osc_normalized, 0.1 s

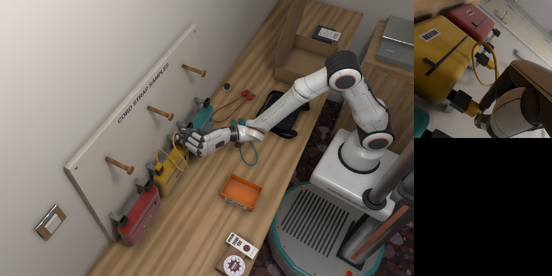R 682 395 244, 99 13 1, -13 99 1, 0, tips 17 57 176, 23 79 180, 9 64 89, -14 60 80, -31 60 72. Camera 113 1022 1368, 34 -48 -81, -82 -57 0

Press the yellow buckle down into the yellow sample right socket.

[-0.001, 0.002, 0.008, 0.000, 0.000, 0.000, 1.00, 0.000, 0.000, 0.000, 0.000, 0.000, 0.000, 0.000, 0.000, 0.000, 0.000, 0.000, 0.000, 0.000, 0.000, 0.000]
